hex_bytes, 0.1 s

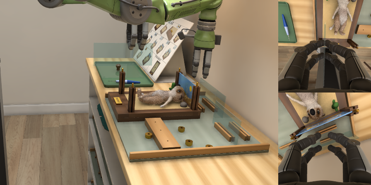R 231 314 1105, 0 100 2, 13 -2 99, 15, tips 18 -15 147, 18 16 146, -18 15 147, -18 -15 146. L 6 239 1121, 0 100 0, 25 0 -97, 0, tips 19 6 146, 18 -6 146, -18 -6 146, -18 6 146. Base. Camera 455, 2 34 94, 100 -7 0

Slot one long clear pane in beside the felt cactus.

7CB7F180B80B7FE649E068008008008008008008008008008008008008D283E80B800800800FFF800800800800800800800800800800800800800800800
